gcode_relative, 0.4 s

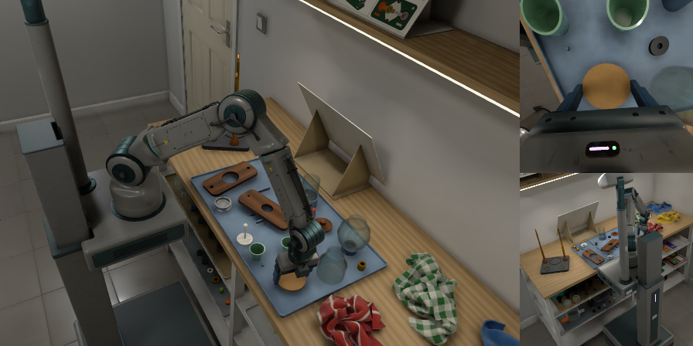R 380 -393 29, 4 18 -98, 98 -19 0, 87. Base. Camera -140 -964 1024, 43 65 -63, 86 -51 7

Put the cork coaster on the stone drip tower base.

G91 G1 X4.3 Y37.8 Z55.5 A-0.1 B-0.1 C10.5 S81.5
